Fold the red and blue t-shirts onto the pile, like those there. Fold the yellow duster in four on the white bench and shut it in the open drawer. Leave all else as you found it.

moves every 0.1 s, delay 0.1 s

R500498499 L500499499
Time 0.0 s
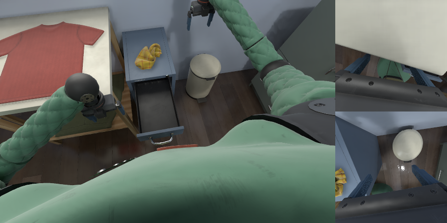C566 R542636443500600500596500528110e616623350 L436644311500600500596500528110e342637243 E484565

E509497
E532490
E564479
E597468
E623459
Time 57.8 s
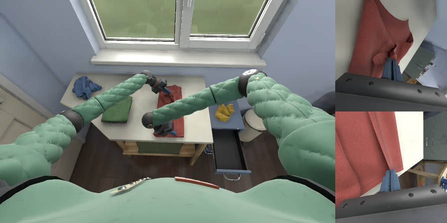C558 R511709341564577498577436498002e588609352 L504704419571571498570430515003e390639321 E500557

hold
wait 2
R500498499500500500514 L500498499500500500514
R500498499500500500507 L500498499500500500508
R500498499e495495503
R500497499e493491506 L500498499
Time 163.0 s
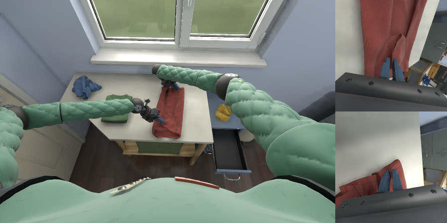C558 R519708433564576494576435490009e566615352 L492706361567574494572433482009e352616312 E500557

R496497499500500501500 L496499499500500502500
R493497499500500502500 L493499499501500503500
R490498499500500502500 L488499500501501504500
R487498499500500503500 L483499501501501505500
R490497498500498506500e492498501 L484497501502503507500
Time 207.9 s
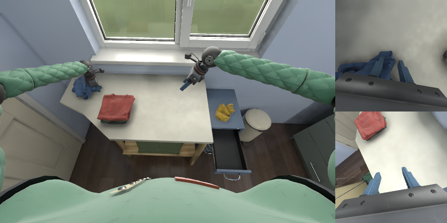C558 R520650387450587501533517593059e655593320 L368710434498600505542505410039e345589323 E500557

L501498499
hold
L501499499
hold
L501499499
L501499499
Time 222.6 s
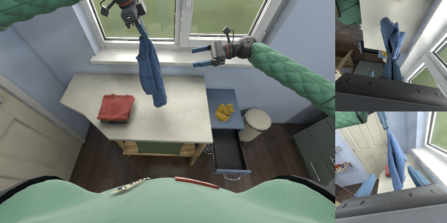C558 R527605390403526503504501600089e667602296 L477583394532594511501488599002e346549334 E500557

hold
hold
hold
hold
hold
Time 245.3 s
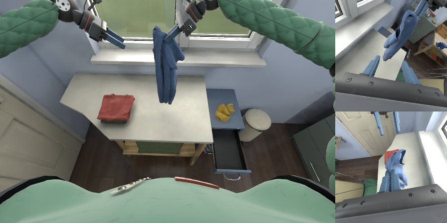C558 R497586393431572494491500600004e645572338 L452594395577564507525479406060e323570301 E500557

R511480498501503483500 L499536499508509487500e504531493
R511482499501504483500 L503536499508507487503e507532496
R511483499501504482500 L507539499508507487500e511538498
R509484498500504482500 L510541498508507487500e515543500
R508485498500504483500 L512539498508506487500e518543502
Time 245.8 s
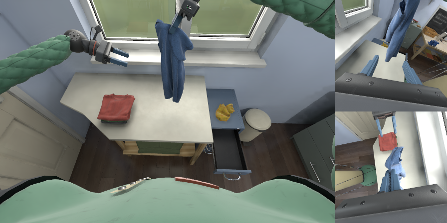C558 R503577393457591499498500600004e641553344 L452615395591542501506490401066e324586295 E500557

R508486498500503486500 L513537498507505489503
R507488498500503488500 L513531498506504491500
R505492498500502491500 L511521499504503494500
R503495498501501495500 L507511498502502497500
L503502499
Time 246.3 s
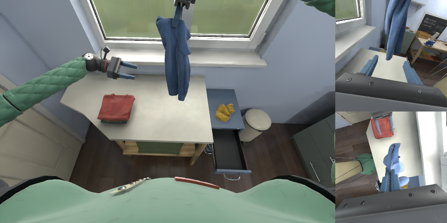C558 R505571393479598501503500600004e634539348 L458632395597526497497500400069e332605293 E500557

hold
hold
hold
hold
hold
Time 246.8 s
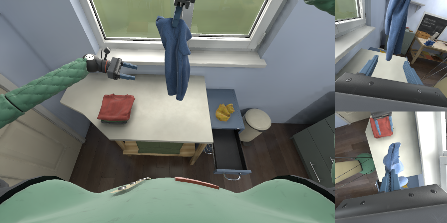C558 R505571393479598502503499600004e634539349 L458633395597526497496500400069e332606293 E500557

L502498499
L503498499
hold
hold
hold
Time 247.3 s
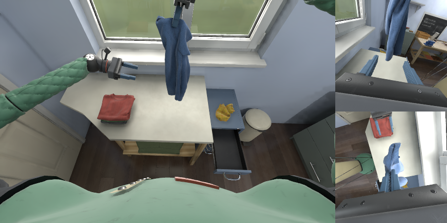C558 R505571393479598501503499600004e634539348 L458633395597526497496500400069e332607294 E500557

hold
hold
hold
hold
hold
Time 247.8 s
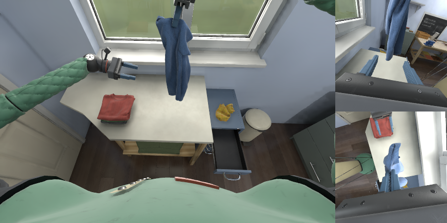C558 R505571393479598501503499600004e634539348 L458633395597526497496500400069e332606294 E500557

hold
hold
hold
hold
hold
hold
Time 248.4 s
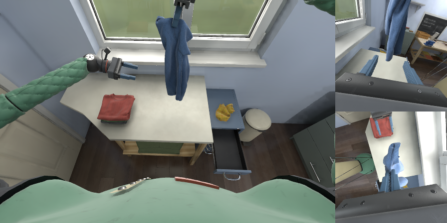C558 R505571393479598501503499600004e634539348 L458633395597526497496500400069e332606294 E500557

hold
hold
hold
hold
hold
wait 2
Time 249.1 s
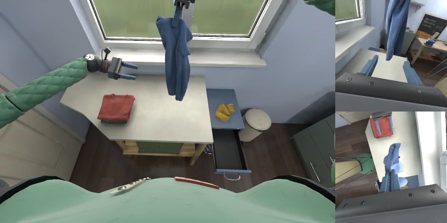C558 R505571393479598501503499600004e634539348 L458633395597526497496500400069e332606294 E500557

hold
hold
hold
hold
R501498498500496500500
R501499498501491500500
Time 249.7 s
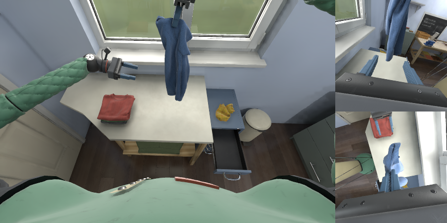C558 R505571393479598501503499600004e634539348 L458633395597526497496500400069e332606294 E500557

R502499499501487500500
R502498499502484500500
R501498499502483500500
R501499499502483500500
R501499498502482500500e494504504
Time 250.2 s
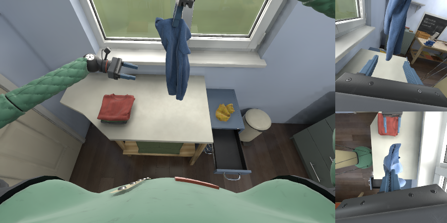C558 R505571393479598498475497597004e633541349 L458633395597526497496500400069e332606294 E500557

R501498498502482500500
R501498498502482500500
R501498498502482500500
R502498499502482500500
R502499499502483500500
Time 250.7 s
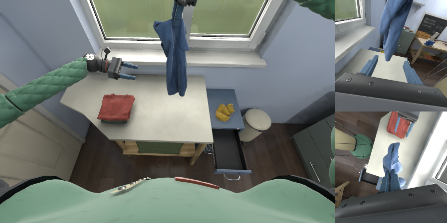C558 R505571393481598495446494584004e632542350 L458632395597526497496500400069e332606294 E500557

R501499499503482501500e493502504
R501498498503482500500
R502498498502482500500
R502499499502483500500
R502499499502484500500
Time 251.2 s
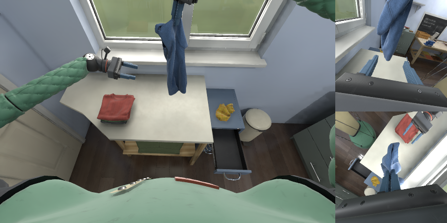C558 R506571393482598493421490560003e630542351 L458632395597526497496500400069e332606294 E500557

R501498499502485500500
R501498499501489500500
R501498498501492500500
R501498498501495500500
hold
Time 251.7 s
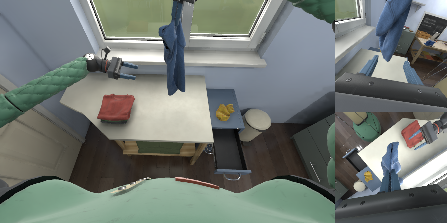C558 R506571393484598491409489540003e629543352 L458632395597526497496500400069e332606294 E500557

hold
hold
hold
R502499499
hold
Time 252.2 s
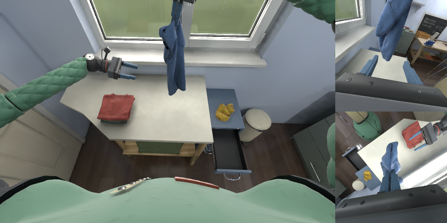C558 R506571393485598491408489538003e629543352 L458632395597526497496500400069e332606294 E500557

hold
R502498498
hold
hold
hold
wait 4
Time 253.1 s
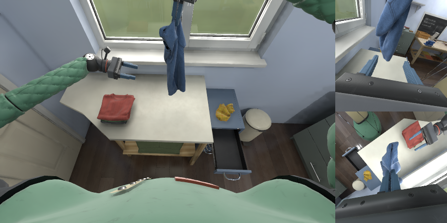C558 R506571393485598491408489538003e629544352 L458632395597526497496500400069e332606294 E500557

hold
hold
hold
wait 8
R501498499501496501500 L504493500501502501497e508498510
R501498499502491501500 L507486501501505503494
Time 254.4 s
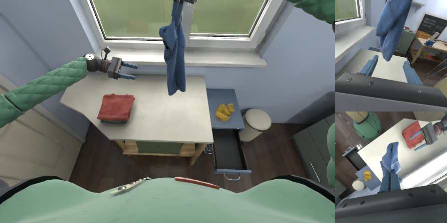C558 R506571393485598491408489537003e629544352 L459632395596526496496500400069e332606294 E500557

R502499498502486501500 L510479502501508504500
R502500498502483502500 L512475503501509504492
R501498499503483502500 L512473504502509505500
R501498499503482502500 L512472504502510505496e516488532
R500498498503482502500 L513472503501510505500
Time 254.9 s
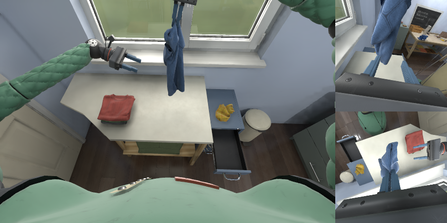C558 R506573393484598491402485509003e629546351 L464622397593534482481502402054e336603303 E500557

R501498498504482501500 L513472503501510505495
R501498498504482501500 L512474503502510505500
R501498498503482502500e495503503 L513472503502510505496
R501498498503483502500 L513473503502510505500e522487532
R501498498503482502500 L513473504502510505496e523485532
